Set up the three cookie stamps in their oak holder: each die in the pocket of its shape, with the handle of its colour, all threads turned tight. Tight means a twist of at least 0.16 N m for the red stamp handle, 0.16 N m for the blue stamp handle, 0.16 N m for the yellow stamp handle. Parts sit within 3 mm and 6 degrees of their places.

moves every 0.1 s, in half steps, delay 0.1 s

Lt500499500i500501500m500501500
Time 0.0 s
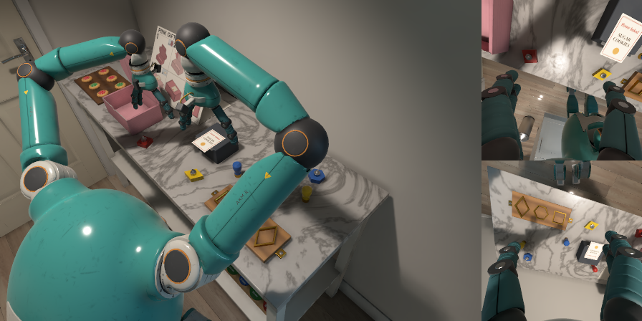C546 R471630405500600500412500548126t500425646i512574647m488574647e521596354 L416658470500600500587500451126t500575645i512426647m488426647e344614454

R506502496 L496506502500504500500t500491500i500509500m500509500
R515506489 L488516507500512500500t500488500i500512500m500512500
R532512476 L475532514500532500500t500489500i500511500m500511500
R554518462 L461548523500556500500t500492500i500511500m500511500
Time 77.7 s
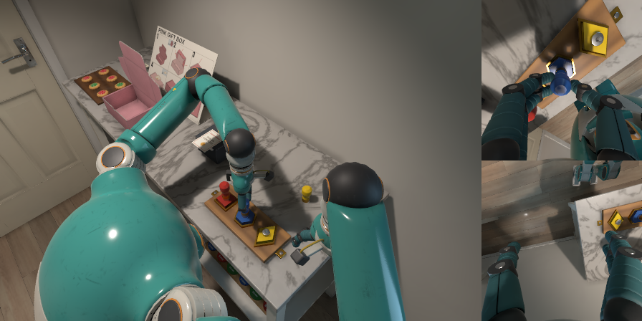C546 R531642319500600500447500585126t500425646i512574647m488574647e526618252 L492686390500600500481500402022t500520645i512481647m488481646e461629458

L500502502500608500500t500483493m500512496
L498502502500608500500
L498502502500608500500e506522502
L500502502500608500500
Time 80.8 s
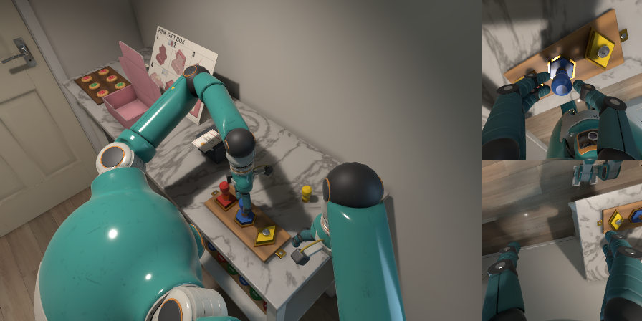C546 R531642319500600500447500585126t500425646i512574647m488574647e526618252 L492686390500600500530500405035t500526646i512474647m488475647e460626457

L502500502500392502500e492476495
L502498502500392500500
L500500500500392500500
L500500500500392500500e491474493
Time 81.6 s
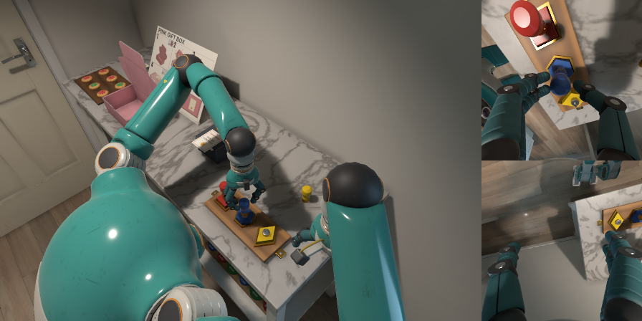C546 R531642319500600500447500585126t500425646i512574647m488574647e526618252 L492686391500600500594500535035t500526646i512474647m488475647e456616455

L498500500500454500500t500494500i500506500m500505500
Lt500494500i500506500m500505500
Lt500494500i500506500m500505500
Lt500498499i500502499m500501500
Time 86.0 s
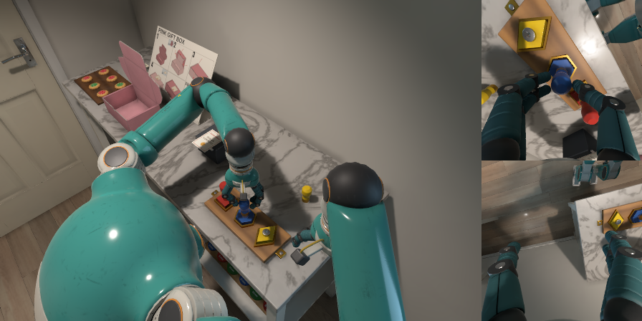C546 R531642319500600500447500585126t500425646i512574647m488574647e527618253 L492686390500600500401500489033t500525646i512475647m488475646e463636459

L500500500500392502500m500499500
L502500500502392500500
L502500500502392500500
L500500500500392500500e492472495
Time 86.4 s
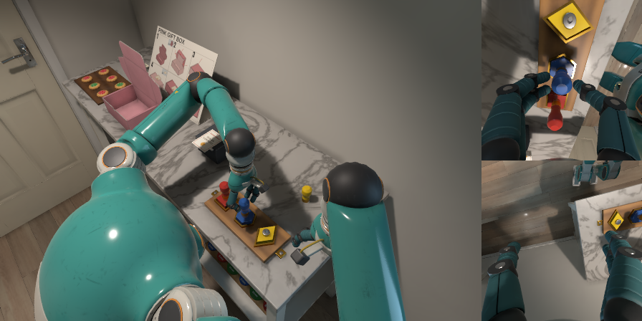C546 R531642319500600500447500585126t500425646i512574647m488574647e527618253 L492686390500600500441500419035t500526646i512474647m488475647e461631458

L500500500500392500500
L500500500500392500500
L502500500500390500500
L502500500500390500500e492474495
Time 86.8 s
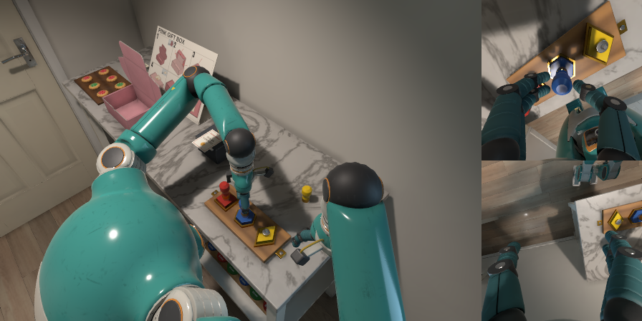C546 R531642319500600500447500585126t500425646i512574647m488574647e527619253 L492686390500600500519500402035t500526646i512474647m488474647e460626457

L500500500500392500500
L500500500500392500500
L500500502500392500500e491476493
L502500502500392502500
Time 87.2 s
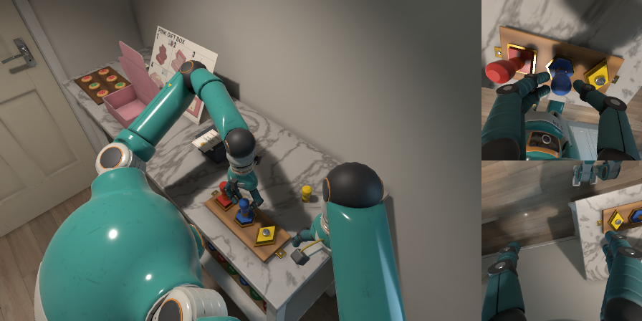C546 R531642319500600500447500585126t500425646i512574647m488574647e527618253 L492686390500600500585500448035t500526646i512474647m488474647e458621456

L500500500500392502500
L500500500502394500500e491470489
L500500502502406500500
L500500500500422500500t500495500i500505500m500504500
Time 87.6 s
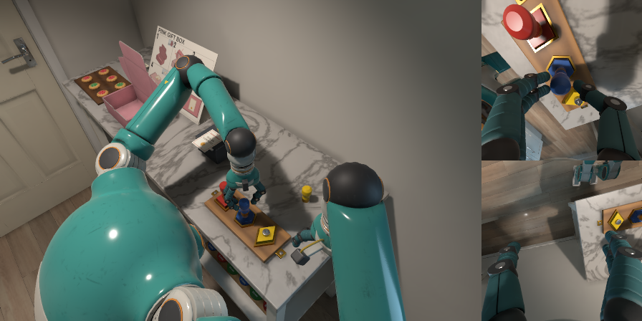C546 R531642319500600500447500585126t500425646i512574647m488574647e527618253 L492686390500600500596500526035t500526646i512474647m488474647e456615454

L500500500500454500500m500505500
Lt500494500i500505500m500505500
Lt500495500i500506500m500505500
Lt500497500i500501500m500501500
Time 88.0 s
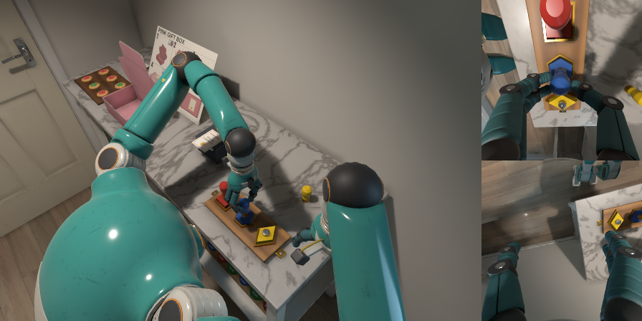C546 R531642319500600500447500585126t500425646i512574647m488574647e527618253 L492686391500600500580500560027t500522646i512478647m488478647e455613454

Lt500488495i500510497m500509497
Lt500476488i500519492m500519492
Lt500468482i500526488m500526489
L500500500500508500500
L500502500500546500500i500526488m500526489
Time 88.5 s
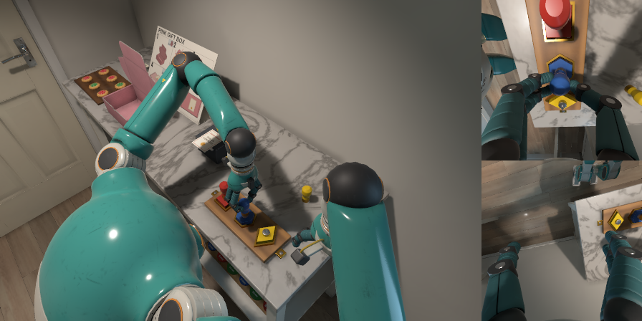C546 R531642319500600500447500585126t500425646i512574647m488574647e527618253 L492686391500600500580500559021t500518645i512481646m488480646e455613454

L500504500498586500500i500526489e507520508
L500506500498604500500t500470484
L500504500500608500500
L498504498500610500500e509522507
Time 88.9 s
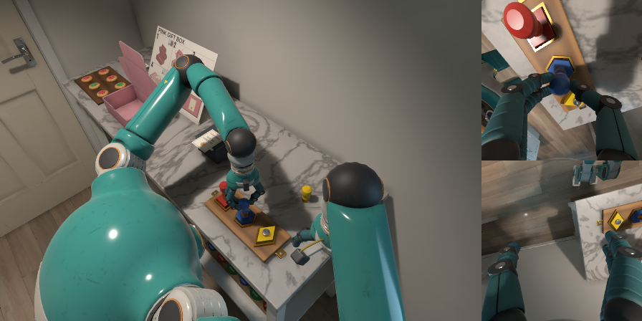C546 R531642319500600500447500585126t500425646i512574647m488574647e527618253 L492686390500600499600500510021t500518644i512481646m488480646e456617455

L498504500500610498500
L498504500500610498500
L498506500500610500500
L498506502500608500500e506522506
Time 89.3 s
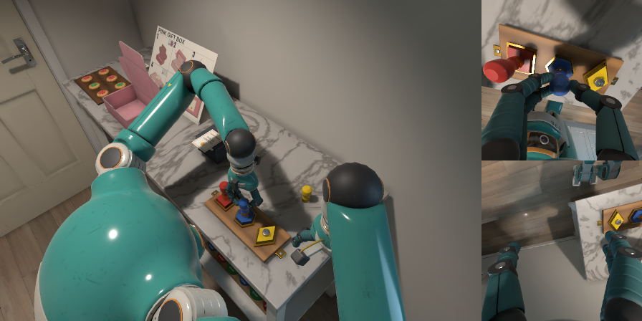C546 R531642319500600500447500585126t500425646i512574647m488574647e527618253 L492686390500600500574500433021t500518644i512481646m488480646e458622457

L498504502500608500500
L498504502500610500500
L498506502500610500500
L498506502500608500500e506526506
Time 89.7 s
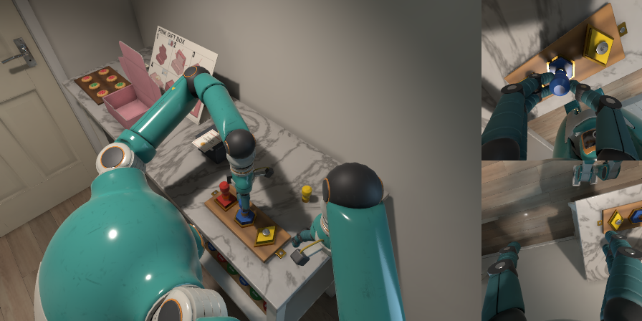C546 R531642319500600500447500585126t500425646i512574647m488574647e526618252 L492686390500600500501500400021t500518644i512481646m488480646e460627458

L498506504500608500500
L500506504500610500500e506524506
L500506504500610500500
L500506504500610500500
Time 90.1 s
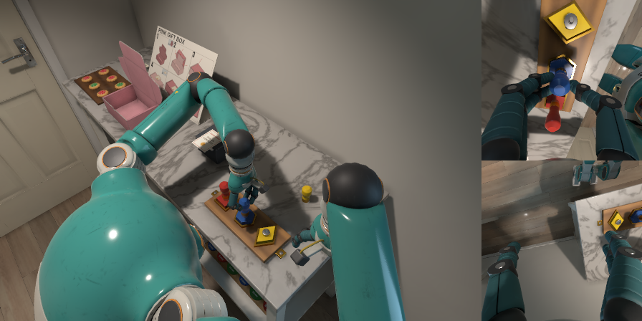C546 R531642319500600500447500585126t500425646i512574647m488574647e527618253 L492686390500600500428500431021t500518644i512481646m488480646e462632458

L500506504500608500500e504524504
L500506504500608500500
L502506502500608500500
L502506502500596500500e506520500
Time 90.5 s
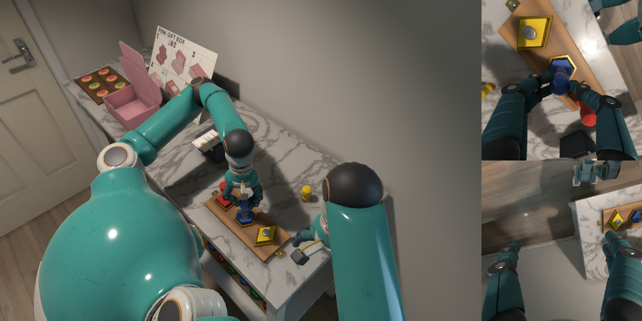C546 R531641319500600500447500585126t500425646i512574647m488574647e526618252 L491686390501600500400501506021t500518644i512481646m488480646e463637459

L502506502500578500500
L502504500500548500500
L500504498i500528488m500522491
hold
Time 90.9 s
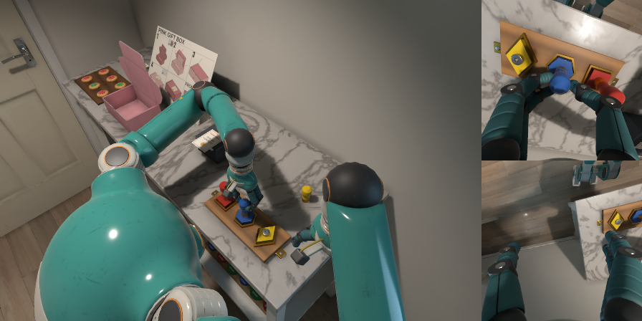C546 R531642319500600500447500585126t500425646i512574647m488574647e527618253 L492686391501600500418501558020t500518645i512480646m488483645e463641459

hold
Lt500484493i500515495m500511496
L500502498t500499500i500501500m500501500
Lt500501500i500499500m500499500
L498500498t500502500i500498500m500497500
Lt500503500i500497500m500496500
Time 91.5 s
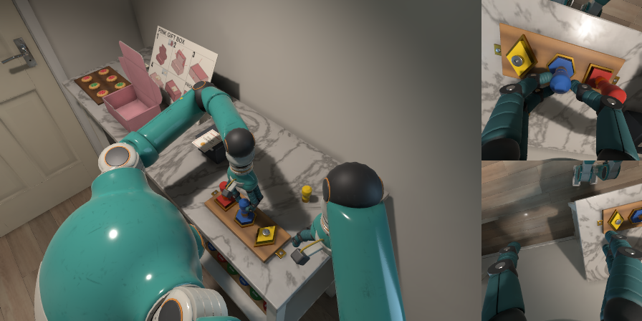C546 R531642319500600500447500585126t500425646i512574647m488574647e527618253 L492686391501600500419501559023t500520645i512478647m488482646e464641459

L500498498t500499500i500501500m500500499
L500488500t500508500i500492500m500491500
L502474500t500511500i500491500m500488501
L508456501500490502500t500511500
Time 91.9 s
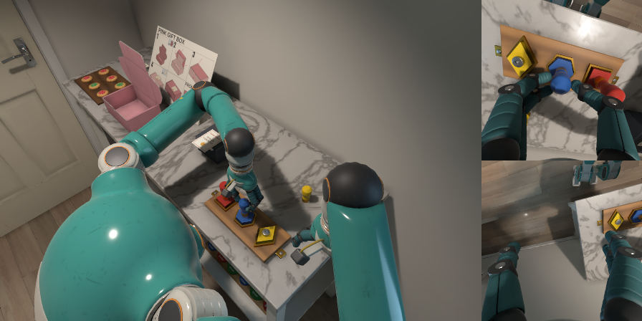C546 R531642319500600500447500585126t500425646i512574647m488574647e527618253 L492685391500600500420501559030t500523645i512476647m488478645e464640459

L520444505500478502500t500505500
L545454513500460500500
L568474523502440500500e505474490
L582496531502422500500e507482487
